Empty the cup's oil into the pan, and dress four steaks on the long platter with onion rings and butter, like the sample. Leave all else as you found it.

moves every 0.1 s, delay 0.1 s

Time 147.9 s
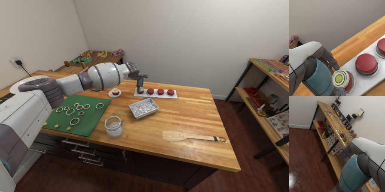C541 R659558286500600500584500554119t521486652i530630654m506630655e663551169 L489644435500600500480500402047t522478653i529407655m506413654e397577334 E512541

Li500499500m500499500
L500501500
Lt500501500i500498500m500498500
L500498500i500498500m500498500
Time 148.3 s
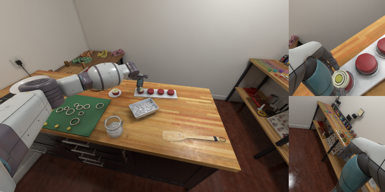C541 R659558286500600500584500554119t521486652i530630654m506630655e663551169 L489644435500600500480500402050t521479653i530406655m506412655e397577334 E512541

L500491500t500505500i500496500m500496500
L500482500t500503500m500495500
L500478500i500498500m500493500
L500479500t500499500
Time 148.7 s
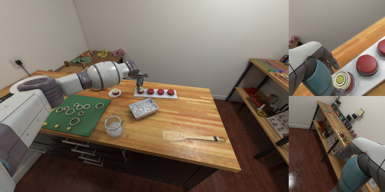C541 R659558286500600500584500554119t521486652i530630654m506630655e663551169 L489640435500600500480500402058t521483653i530402655m505407655e397575334 E512541

L500487500
hold
hold
hold
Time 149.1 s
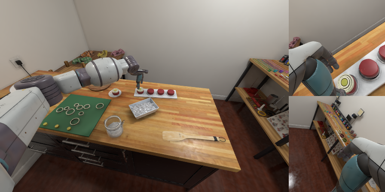C541 R659558286500600500584500554119t521486652i530630654m506630655e663551169 L489635436500600500480500402059t521482653i530402655m505403655e396573335 E512541

hold
L492497495500499500500t500496500i500504500m500504500
L482495490t500492500i500507500m500507500e481494491
L467496482500498500500t500490500i500510500m500510500e467493484
